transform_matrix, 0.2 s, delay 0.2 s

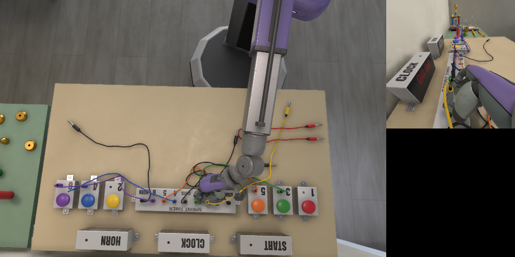R 851 96 72, 62 19 -76, 16 -98 -11, 0, tips 19 37 105, 19 59 103, 7 33 70, -8 28 64, -17 31 56. Base. Camera 850 41 1120, -21 -9 -97, -38 92 0
matrix: 0.770 0.159 0.617 0.851 0.051 -0.981 0.189 0.096 0.635 -0.114 -0.764 0.072; gripper: 0.000; thumb: 0.019 0.037 0.105; index: 0.019 0.059 0.103; middle: 0.007 0.033 0.070; ring: -0.008 0.028 0.064; little: -0.017 0.031 0.056
base: 0.000 0.000 0.000

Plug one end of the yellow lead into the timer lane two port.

matrix: 0.822 0.160 0.546 0.850 0.068 -0.980 0.185 0.097 0.565 -0.115 -0.817 0.070; thumb: 0.021 0.064 0.077; index: 0.025 0.034 0.084; ring: -0.008 0.028 0.063; little: -0.016 0.031 0.057
